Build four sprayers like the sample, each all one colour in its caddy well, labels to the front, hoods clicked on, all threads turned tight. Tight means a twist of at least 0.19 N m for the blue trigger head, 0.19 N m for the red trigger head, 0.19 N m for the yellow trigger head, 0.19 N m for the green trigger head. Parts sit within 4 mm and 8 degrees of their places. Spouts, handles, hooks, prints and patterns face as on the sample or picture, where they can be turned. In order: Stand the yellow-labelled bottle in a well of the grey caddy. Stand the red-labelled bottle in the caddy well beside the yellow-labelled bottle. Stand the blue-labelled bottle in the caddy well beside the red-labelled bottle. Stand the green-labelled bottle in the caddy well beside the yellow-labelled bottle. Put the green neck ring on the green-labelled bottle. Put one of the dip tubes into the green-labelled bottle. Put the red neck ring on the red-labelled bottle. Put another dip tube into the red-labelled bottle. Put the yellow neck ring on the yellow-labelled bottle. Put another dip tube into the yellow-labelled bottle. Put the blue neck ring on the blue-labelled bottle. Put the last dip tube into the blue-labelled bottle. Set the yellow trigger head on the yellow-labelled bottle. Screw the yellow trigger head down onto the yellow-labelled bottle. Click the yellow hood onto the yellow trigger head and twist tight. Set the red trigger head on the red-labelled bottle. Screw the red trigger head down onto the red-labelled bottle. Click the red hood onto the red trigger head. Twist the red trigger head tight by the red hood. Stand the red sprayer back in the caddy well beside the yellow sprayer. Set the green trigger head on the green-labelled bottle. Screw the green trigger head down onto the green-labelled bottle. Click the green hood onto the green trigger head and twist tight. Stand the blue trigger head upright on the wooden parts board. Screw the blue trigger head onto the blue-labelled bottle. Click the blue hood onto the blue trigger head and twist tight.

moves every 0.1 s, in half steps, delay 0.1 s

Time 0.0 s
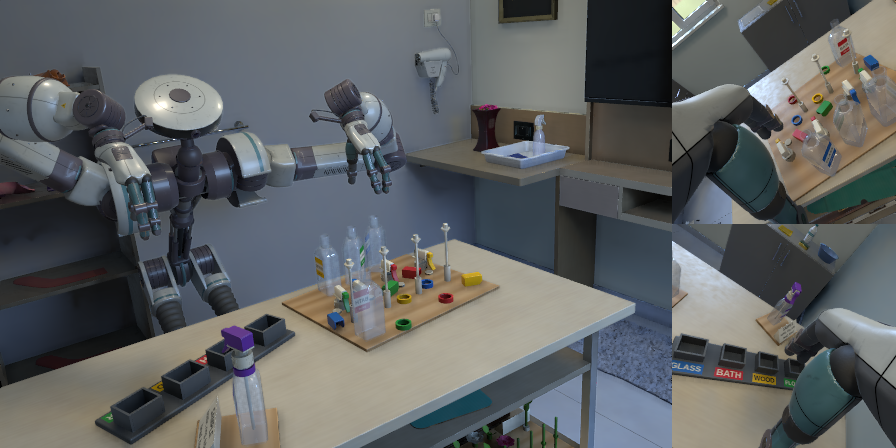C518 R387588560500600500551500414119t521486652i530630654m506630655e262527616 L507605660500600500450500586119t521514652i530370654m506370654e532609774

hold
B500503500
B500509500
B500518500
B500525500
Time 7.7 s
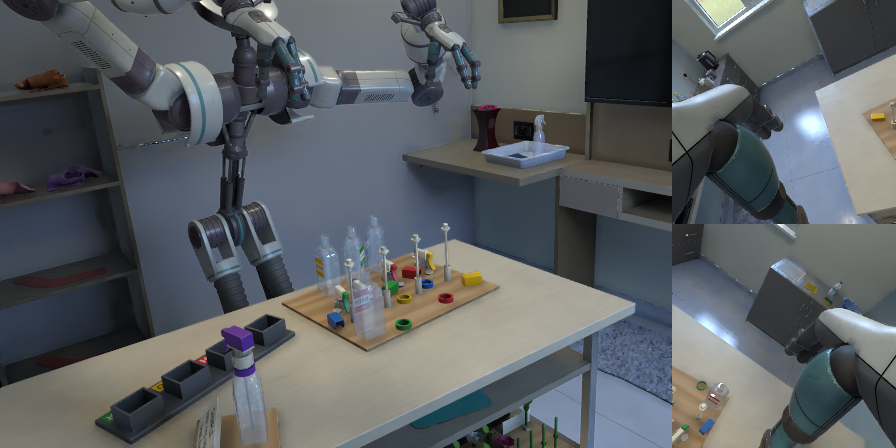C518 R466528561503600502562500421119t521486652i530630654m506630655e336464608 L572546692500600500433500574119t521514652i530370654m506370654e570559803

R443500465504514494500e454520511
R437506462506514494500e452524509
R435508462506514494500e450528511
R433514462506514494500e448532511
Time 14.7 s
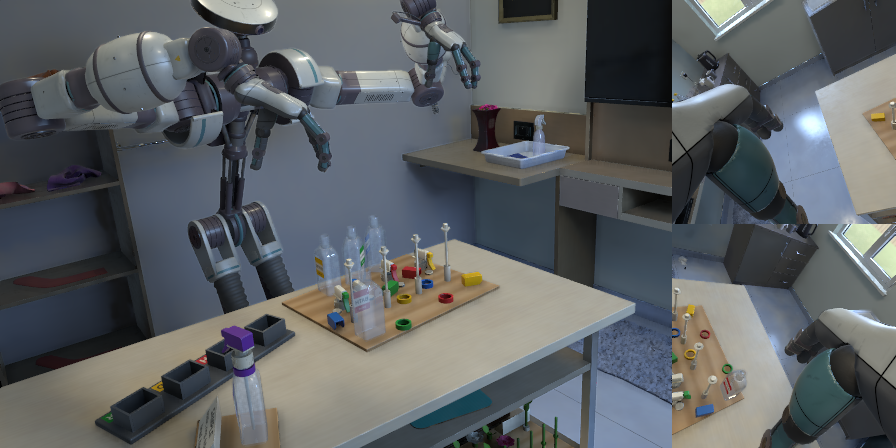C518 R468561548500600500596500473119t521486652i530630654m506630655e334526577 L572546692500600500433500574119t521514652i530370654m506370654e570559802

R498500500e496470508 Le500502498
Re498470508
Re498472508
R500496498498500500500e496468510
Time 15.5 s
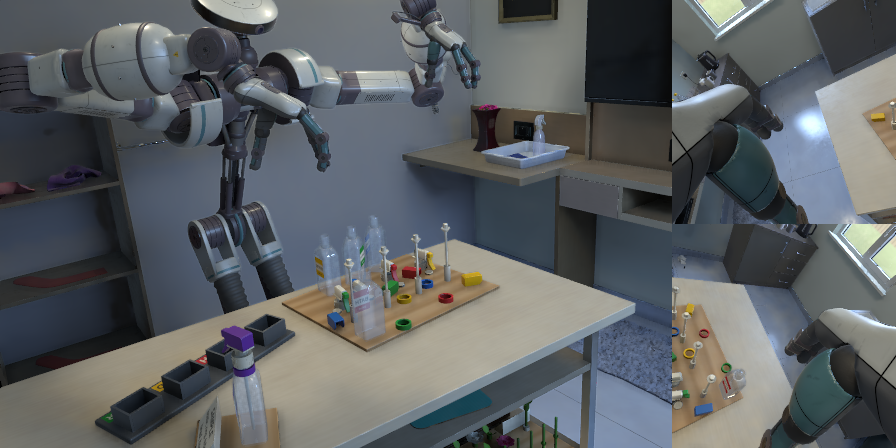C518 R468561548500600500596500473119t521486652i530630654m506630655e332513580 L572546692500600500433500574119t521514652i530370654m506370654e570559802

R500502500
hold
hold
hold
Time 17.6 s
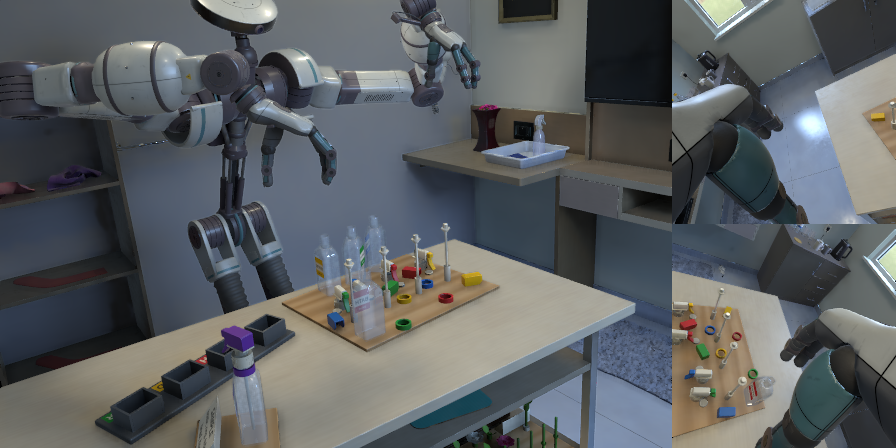C518 R470574563500600499600500497098t522498653i533615655m509619654e333518579 L572546692500600500433500574119t521514652i530370654m506370654e570559802

R516580590502456500500t500510500i501490500m500489500e526518485
R518582590502456500500t500511500i501490500m500490500e534512483
R518582592502456500500t500511500i500489500m500490500e540512481
R518582590502456500500t500511500i500489500m500489500
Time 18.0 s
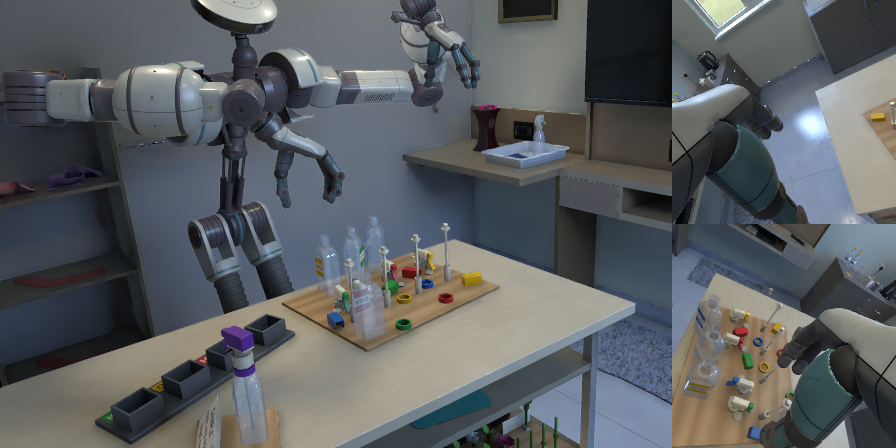C518 R474590582501600499596500528072t522511653i534601655m509605654e338522576 L572546692500600500433500574119t521514652i530370654m506370654e570559802

R516580588502458500500t500510500i500495500m500489500
R514574580502462500500t500509500i500495500m500495500
R512562570502466500500t500502500m500495500e552518481
R511548554502472500500t500502500e544514485
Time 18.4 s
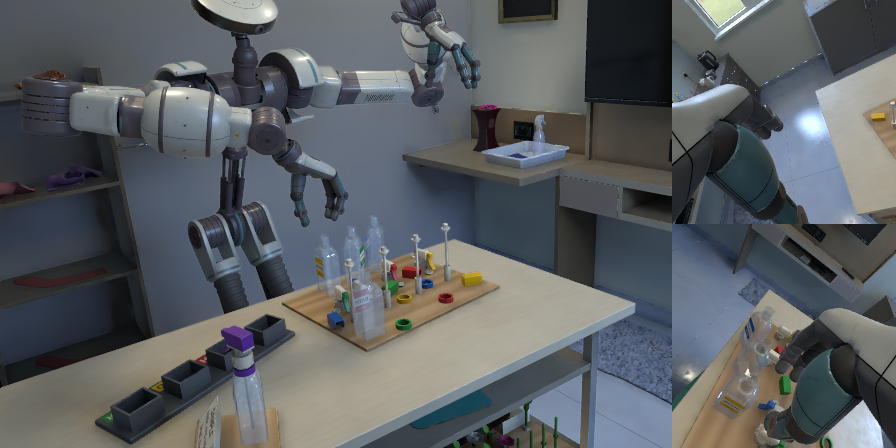C518 R477607600500600500583500555048t522524653i534592655m509592655e349527571 L572546692500600500433500574119t522514652i530370654m506370654e570559802

R507536540502482500500i500498500m500498500e534508491
R503518520502490498500t500508499i500496499m500497499e516506496
R500506508t500502500i500501500m501500500e502506498
R498502500500500500500i500502500
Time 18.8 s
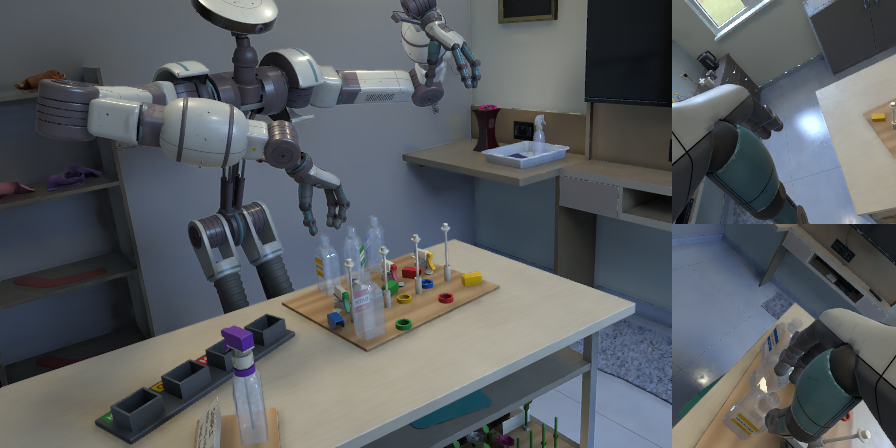C518 R479614609501600500574499567041t522527653i534588654m509589654e356529569 L572546692500600500433500574119t521514652i530370654m506370654e570558802

Rm500501500
hold
R500504500t500501500i500499500m500498500
R500516500t500505500i500495500m500496500
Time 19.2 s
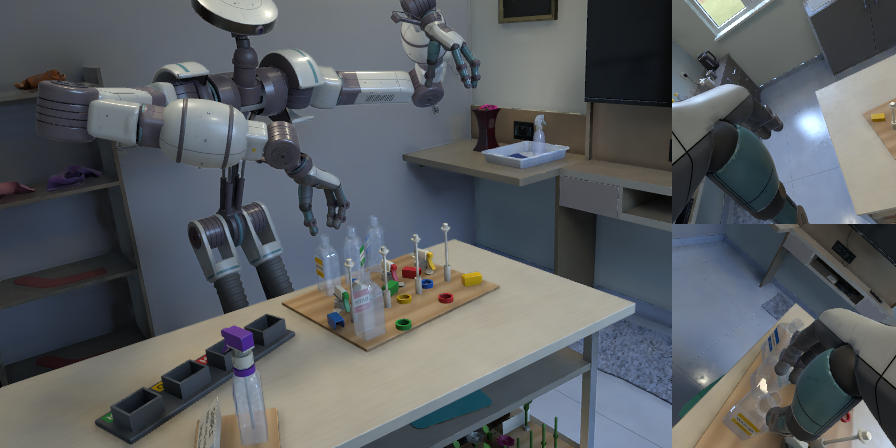C518 R479615609501600500574499567042t521527653i534589654m509589654e356529569 L572546692500600500433500574119t521514652i530370654m506370654e571559802

R500528498m500496500
R500536496t500505500i500495500m500495500
R500532496t500504500i500495500m500496500
R500524500t500504500i500495500m500496500
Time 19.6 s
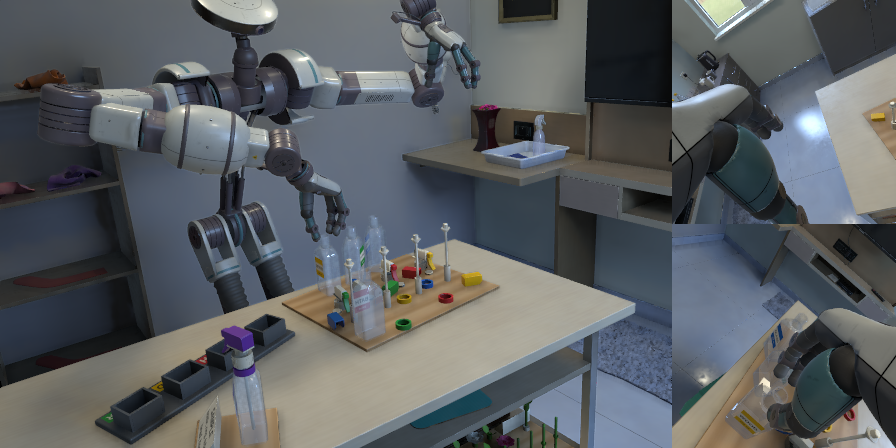C518 R479620609500600500574499567032t522532653i534584654m509584654e357531568 L572546692500600500433500574119t521514652i530370654m506370654e571559802

R500512500t500504500i500495500m500496500e506498500
R500506500t500504500i500495500m500496500
Rt500504500i500495500m500495500
Rt499504500i500495500m500495500
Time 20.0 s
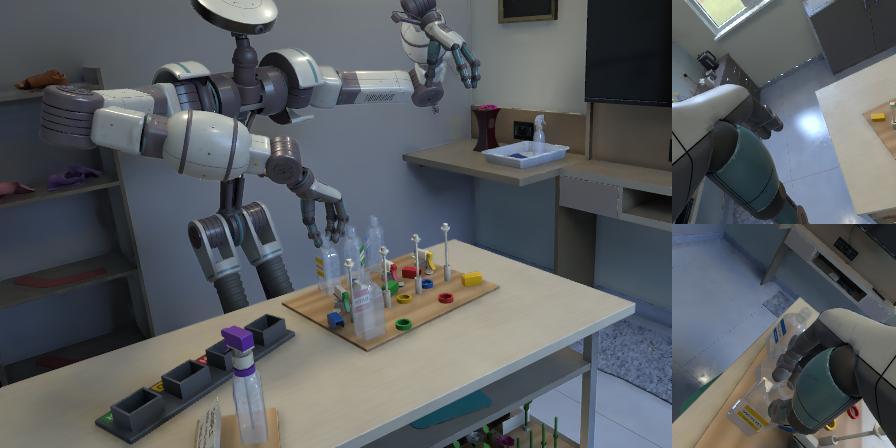C518 R479623608501600500574499567021t522537653i534578655m509579654e358532568 L572546692500600500433500574119t521514652i530370654m506370654e570559802

Rt500499500i499500500m500495500
Ri500501500m500495500
Rt501505499i500497500m500499500
Rt501512498i500494499m500499499
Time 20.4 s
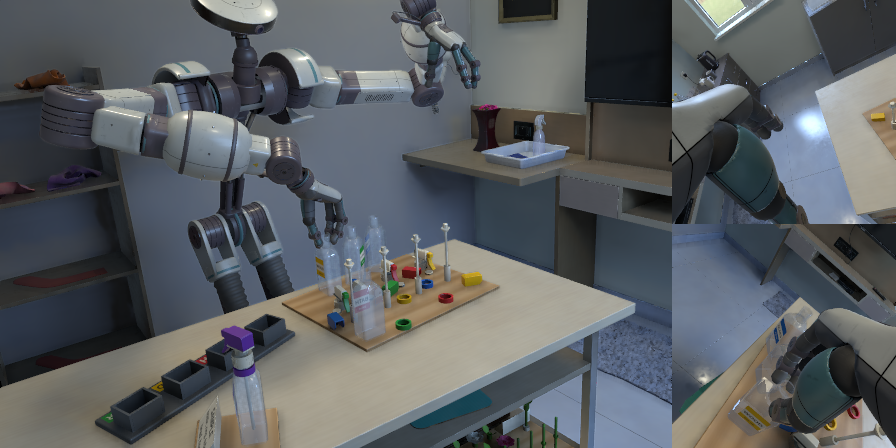C518 R479623608501600500574499567018t521537654i533576655m509574655e358532568 L572546692500600500433500574119t521514652i530370654m506370654e570559802

hold
R498498498t500511497i499494498m499496498
R490486488500506500500t501510497
R479472471500512500500
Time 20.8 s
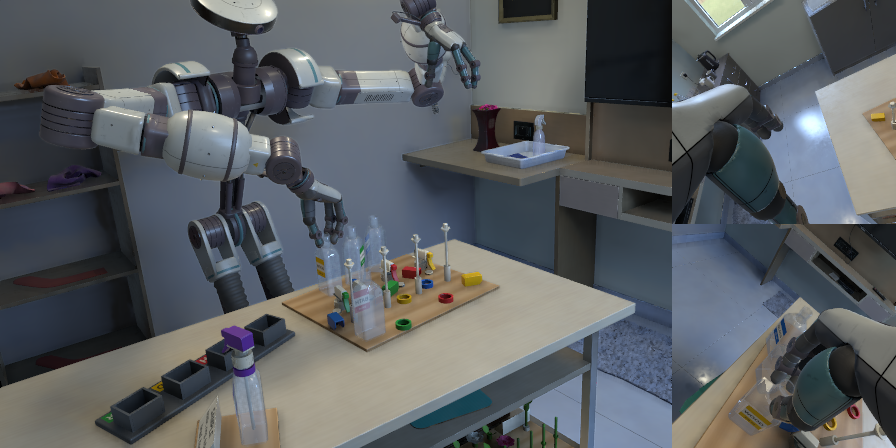C518 R479623608501600500574499567015t521540653i534575655m509575655e358532568 L572546692500600500433500574119t521514652i530370654m506370654e570559802

R463464447500518500500
R448464427500524500500t502510497e415498526
R436468412500528500500t502511497i498493498m500495498e403502534
R432472404500532500500t502513496i498492497m500494497e403508538
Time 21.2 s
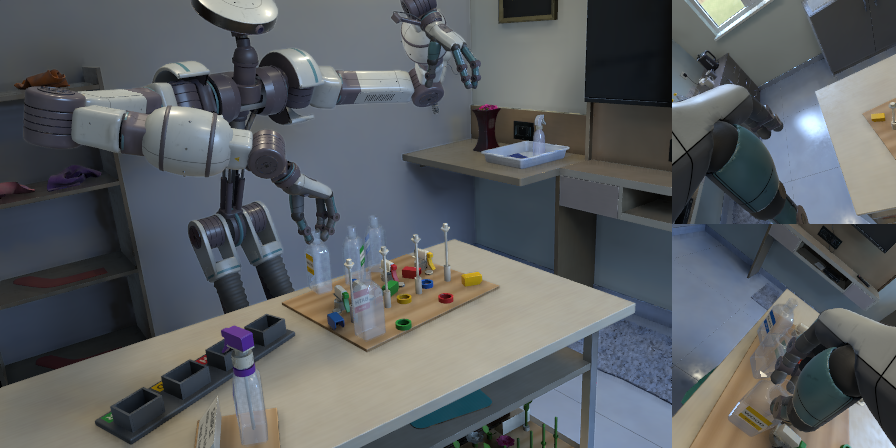C518 R472617598501600500582499557014t521541653i534575655m508574654e345532572 L572546692500600500433500574119t521514652i530370654m506370654e570559802

R430478400500534500500e409514540
R429482398500534502500e415520540
R431478396498534502500m500495498e425518540
R428484400500534502500e433520538
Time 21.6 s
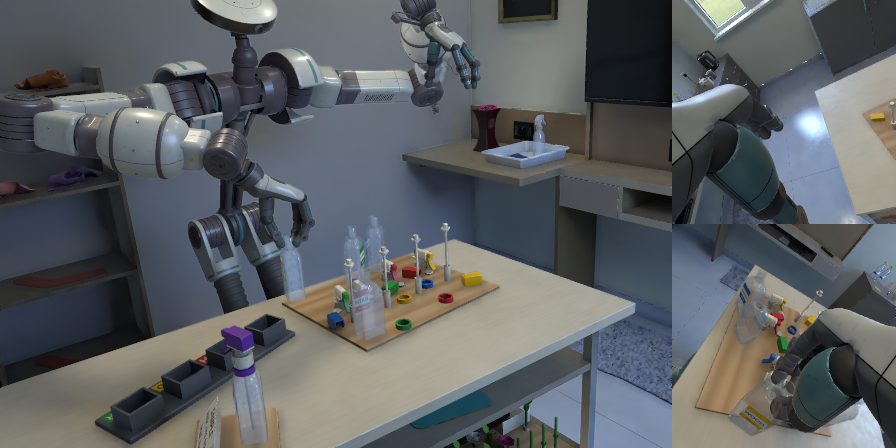C518 R457611578501600501593498536013t521541653i534575655m509574654e325535580 L572546692500600500433500574119t521514652i530370654m506370654e570559802

R431484398500534500500e441518537
R431490398498534500500e451518533
R431488396498534502500
R427490398498536502500
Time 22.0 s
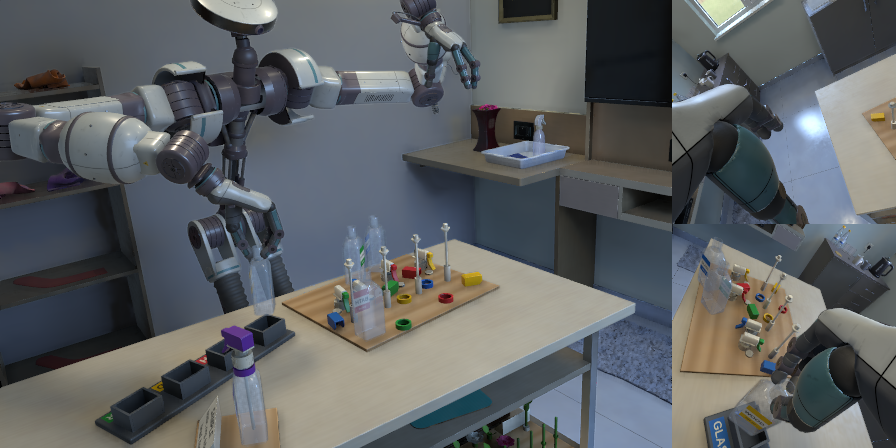C518 R442609557502600501599498512013t521541653i534575655m509574654e312539588 L572546692500600500433500574119t521514652i530370654m506370654e570559802

R427496398498536502500
R429498398498534500500
R431502398500534500500
R432506400500534500500
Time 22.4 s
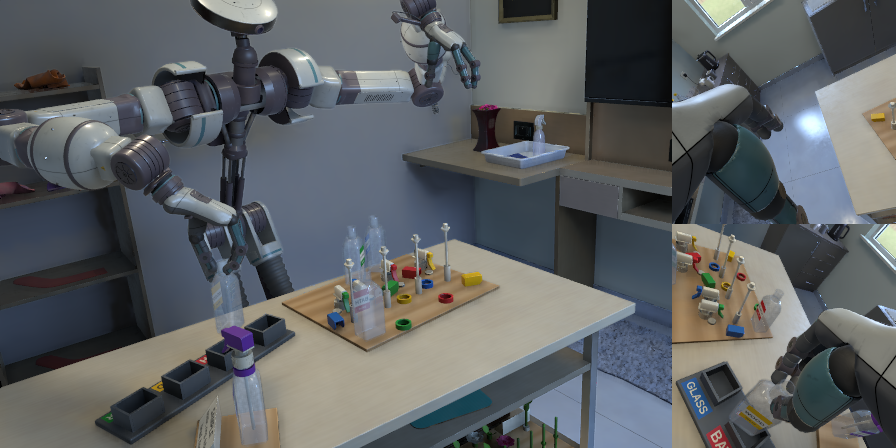C518 R427607535501600501599499487013t521541653i534575655m509574654e305542593 L572546692500600500433500574119t521514652i530370654m506370654e570559802

R438512408498530502500
R448514421498526502500
R461518441498520502500
R473520459498514502500
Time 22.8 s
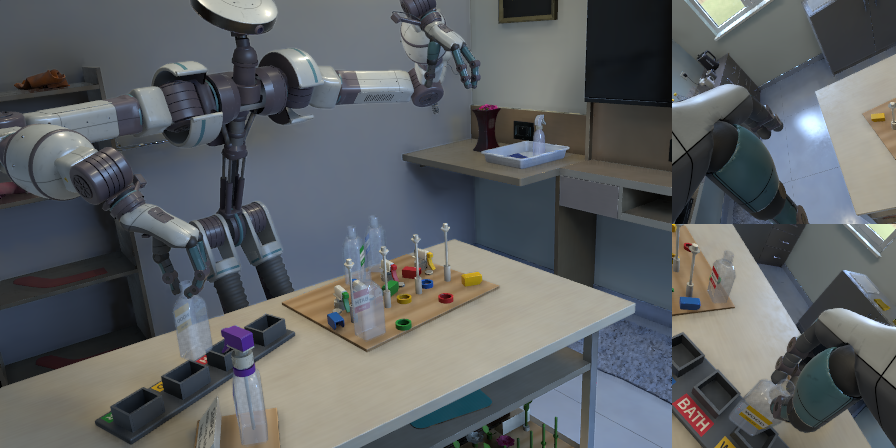C518 R413609516501600501594499466013t521541653i534575655m509574654e303544595 L572546692500600500433500574119t521514652i530370654m506370654e570559802

R487512480
R496504494498502500500
hold
hold
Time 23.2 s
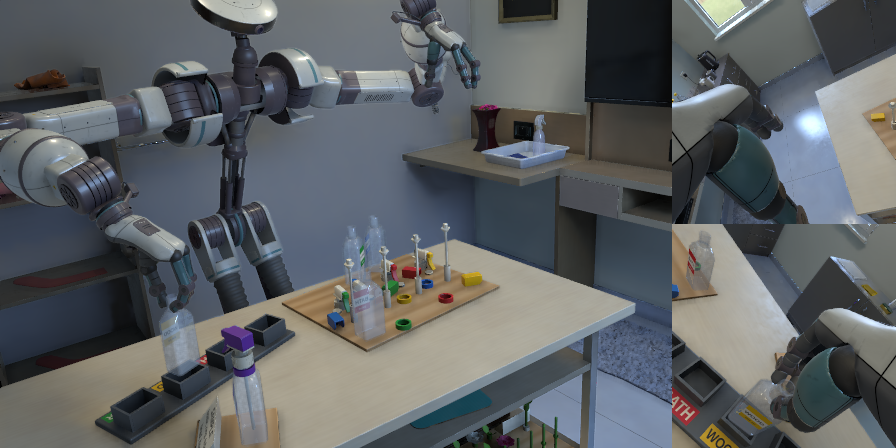C518 R409612510501600501591499459013t521541653i534575655m509574654e304544595 L572546692500600500433500574119t521514652i530370654m506370654e570559802

hold
hold
R502502498498504500500
R502506498498506500500
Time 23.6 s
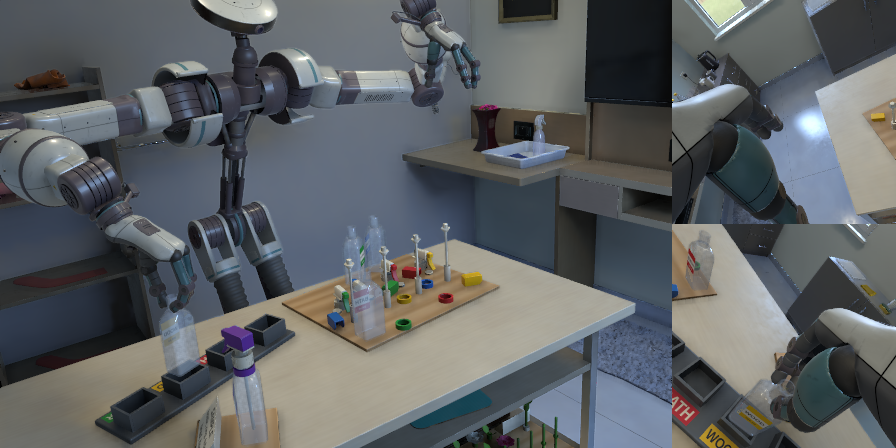C518 R409612510501600501591499459013t521541653i534575655m509574654e303544595 L572546692500600500433500574119t521514652i530370654m506370654e570559802

R502510500
R500510500
R500512500
R500512500
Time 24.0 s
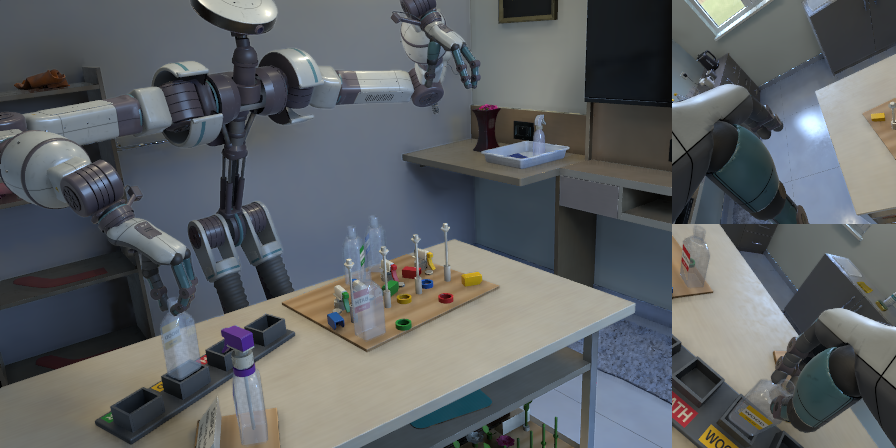C518 R410614510501600500590499457013t521541653i534575655m509574654e303544595 L572546692500600500433500574119t521514652i530370654m506370654e570559802

R500512500
R498512500
R498512500
R500512500
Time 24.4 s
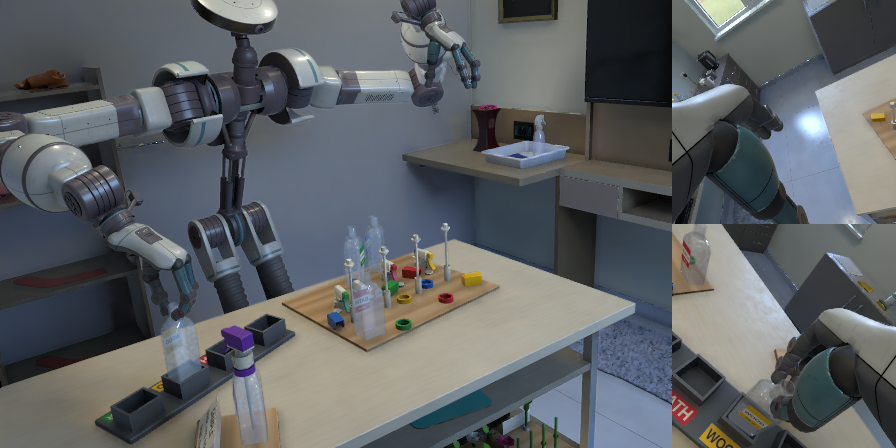C518 R410617510501600500590499457013t521541653i534575655m509574654e304544595 L572546692500600500433500574119t521514652i530370654m506370654e570559802

R500512500
R500510500
R498510500
R500510500
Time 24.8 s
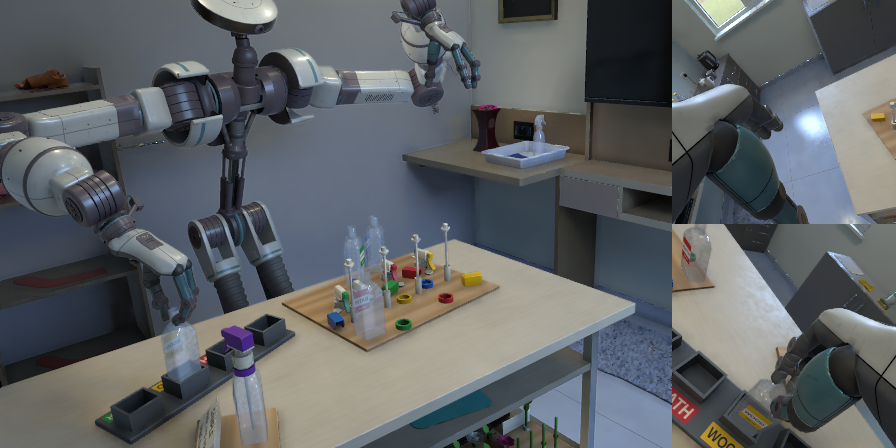C518 R409619510501600500590499457013t521541653i534575655m509574654e304544594 L572546692500600500433500574119t521514652i530370654m506370654e570559802

R500512500
R500512500
R498512500
R498510500
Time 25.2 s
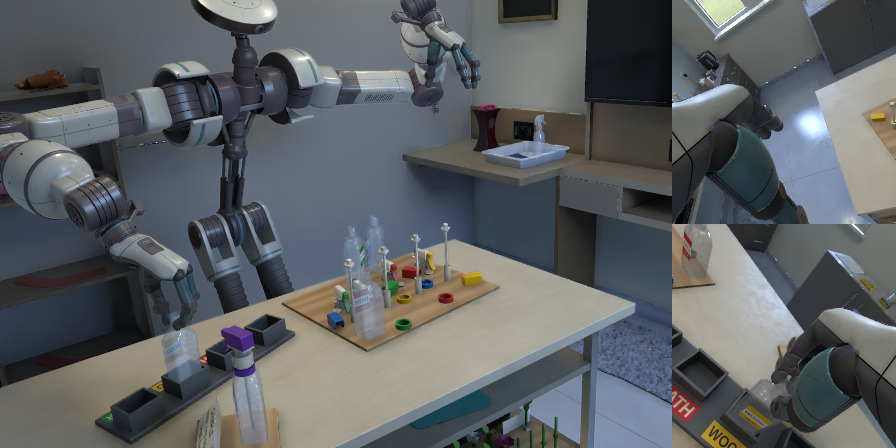C518 R409622510501600500590499457013t521541653i534575655m509574654e304545594 L572546692500600500433500574119t521514652i530370654m506370654e570559802

R500508500
hold
R500500500
hold
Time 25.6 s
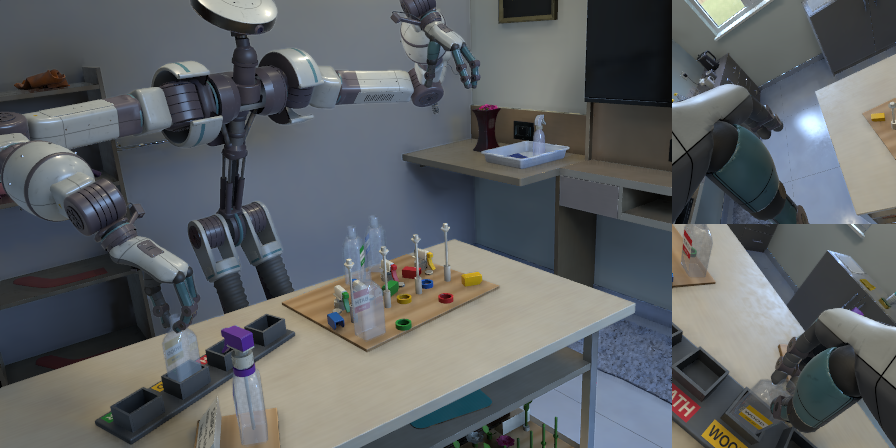C518 R409622510501600499590499457013t521541653i534574654m509574654e304545594 L572546692500600500433500574119t521514652i530370654m506370654e570559802

hold
hold
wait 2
Rt501509498i499494498m500497499
Rt500503500i500498500m500499500
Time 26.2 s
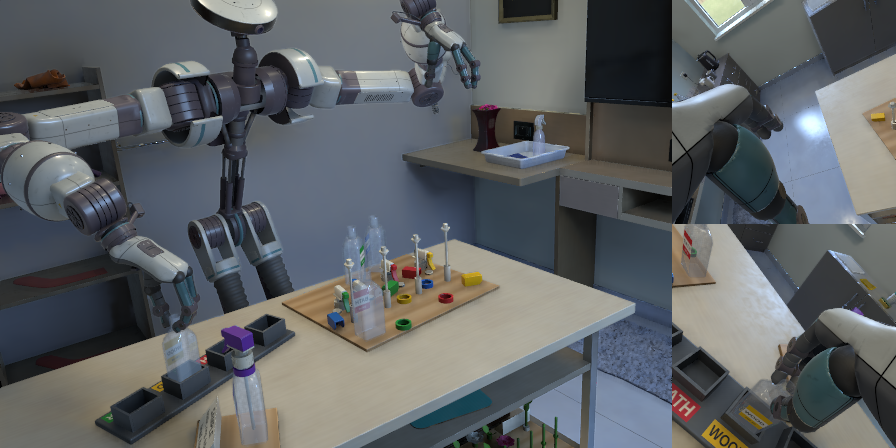C518 R409622510501600500590499457013t521541653i534574654m509574654e304545594 L572546692500600500433500574119t521514652i530370654m506370654e570559802

R500500500t500499500i500501500m500501500
hold
R500500500500498500500i500501500m500501500
R500496500t500500499i500501500m500501500
R500478500t500497500i500503500m500504500
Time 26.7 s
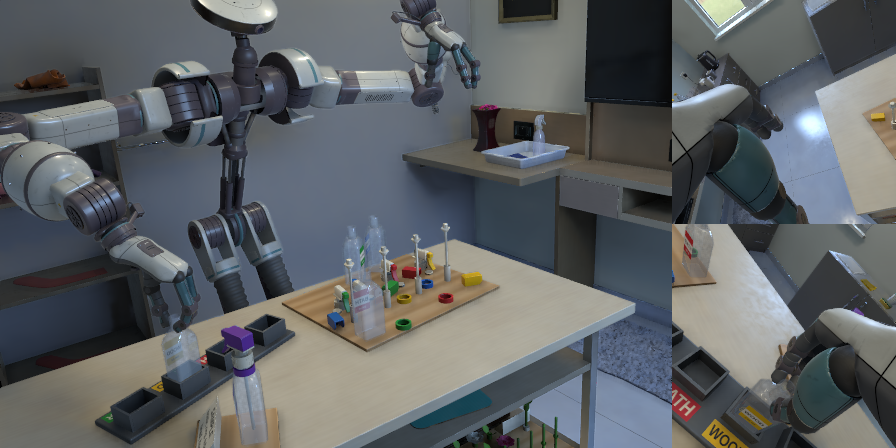C518 R409622510501600500591499458017t521538653i534576655m509575654e304545594 L572546692500600500433500574119t521514652i530370654m506370654e570559802

R504454502t501492500i499508500m500509500
R520430510t501490500i499511499m500512500
R542418519502498500500t501491500i500510500m500510500
R569420528502496500500t500495500
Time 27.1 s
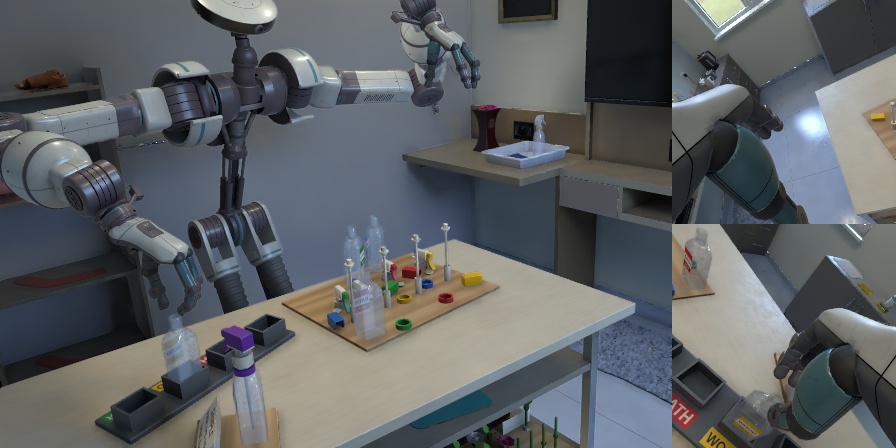C518 R412612512501600500591499458036t521530653i533586654m509586654e303544595 L572546692500600500433500574119t521514652i530370654m506370654e570559802

R593432536500496500500i500502500
R611454543500496500500
R619472547500496500500e557470457
R621488549500496500500
